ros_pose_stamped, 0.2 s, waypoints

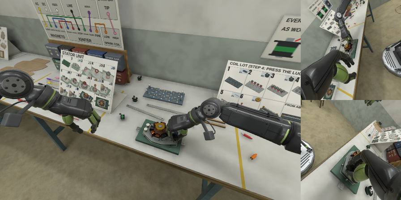R 453 -65 858, 1 1 -100, 4 100 1, 2, tips 16 34 123, 24 51 124, 3 50 123, -10 43 56, -22 42 51. L 361 253 1005, -1 1 -100, -36 93 1, 24, tips 15 -27 124, 24 -66 125, 6 -66 126, -10 -41 66, -21 -39 60. Base. Head 6 41. Camera 106 9 1382, 75 7 -66, 10 -100 0
right_pose: {position: {x: 0.4528, y: -0.0653, z: 0.8575}, orientation: {x: 0.021, y: 1.000, z: 0.007, w: 0.006}}
right_gripper: {position: 0.0015}
right_thumb: {thumb_x: 0.0159, thumb_y: 0.0339, thumb_z: 0.1227}
right_index: {index_x: 0.0239, index_y: 0.0512, index_z: 0.1245}
right_middle: {middle_x: 0.0028, middle_y: 0.0496, middle_z: 0.1231}
right_ring: {ring_x: -0.0102, ring_y: 0.0429, ring_z: 0.0557}
right_little: {little_x: -0.0219, little_y: 0.0416, little_z: 0.0508}
left_pose: {position: {x: 0.3605, y: 0.2531, z: 1.0051}, orientation: {x: 0.183, y: -0.983, z: -0.005, w: 0.005}}
left_gripper: {position: 0.0236}
left_thumb: {thumb_x: 0.0149, thumb_y: -0.0274, thumb_z: 0.1243}
left_index: {index_x: 0.0239, index_y: -0.0664, index_z: 0.1251}
left_middle: {middle_x: 0.0060, middle_y: -0.0657, middle_z: 0.1256}
left_ring: {ring_x: -0.0100, ring_y: -0.0406, ring_z: 0.0661}
left_little: {little_x: -0.0212, little_y: -0.0390, little_z: 0.0597}
base: {forward: 0.0000, left: 0.0000, turn_left: 0.000}
head: {pan: 0.099, tilt: 0.719}

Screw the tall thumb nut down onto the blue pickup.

right_pose: {position: {x: 0.4537, y: -0.0649, z: 0.8595}, orientation: {x: 0.151, y: 0.988, z: 0.005, w: 0.002}}
right_gripper: {position: 0.0000}
right_thumb: {thumb_x: 0.0159, thumb_y: 0.0479, thumb_z: 0.1177}
right_index: {index_x: 0.0215, index_y: 0.0440, index_z: 0.1211}
right_middle: {middle_x: 0.0051, middle_y: 0.0421, middle_z: 0.1196}
right_ring: {ring_x: -0.0107, ring_y: 0.0424, ring_z: 0.0560}
right_little: {little_x: -0.0214, little_y: 0.0412, little_z: 0.0513}
left_pose: {position: {x: 0.3604, y: 0.2533, z: 1.0051}, orientation: {x: 0.183, y: -0.983, z: -0.005, w: 0.004}}
left_gripper: {position: 0.0238}
left_thumb: {thumb_x: 0.0147, thumb_y: -0.0269, thumb_z: 0.1243}
left_ring: {ring_x: -0.0100, ring_y: -0.0407, ring_z: 0.0652}
left_little: {little_x: -0.0209, little_y: -0.0389, little_z: 0.0597}
head: {pan: 0.101, tilt: 0.718}
